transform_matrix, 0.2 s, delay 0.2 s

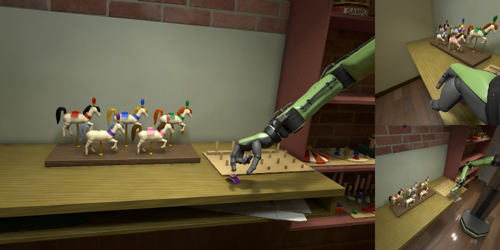R 387 -435 82, 48 38 -80, 55 -83 -6, 20, tips 15 23 124, 15 71 125, 6 43 74, -10 40 66. Base. Camera 878 200 412, -40 -88 -25, -91 40 7
matrix: 0.683 0.554 0.475 0.387 0.412 -0.830 0.375 -0.435 0.603 -0.060 -0.796 0.082; gripper: 0.020; thumb: 0.015 0.023 0.124; index: 0.015 0.071 0.125; middle: 0.006 0.043 0.074; ring: -0.010 0.040 0.066
base: 0.000 0.000 0.000

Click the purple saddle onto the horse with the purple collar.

matrix: 0.757 0.525 0.389 0.381 0.485 -0.851 0.205 -0.454 0.438 0.034 -0.898 0.081; gripper: 0.027; thumb: 0.015 0.018 0.124; index: 0.015 0.076 0.125; middle: 0.006 0.044 0.074; ring: -0.010 0.041 0.065
